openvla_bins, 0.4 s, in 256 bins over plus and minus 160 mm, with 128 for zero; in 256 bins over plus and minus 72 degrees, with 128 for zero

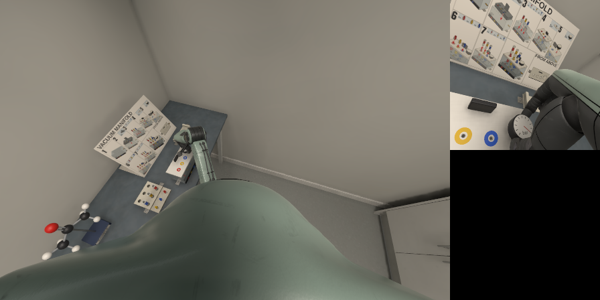R -235 -9 882, -2 51 86, -74 -59 33, 21, tips 19 27 148, 20 82 150, 8 53 79, -13 49 72. Base. Camera 1749, 0 -52 -86

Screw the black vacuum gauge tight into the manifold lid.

128 128 128 128 155 173 14 128 128 128 128 128 128 128 128 127 128 129 126 128 128 128
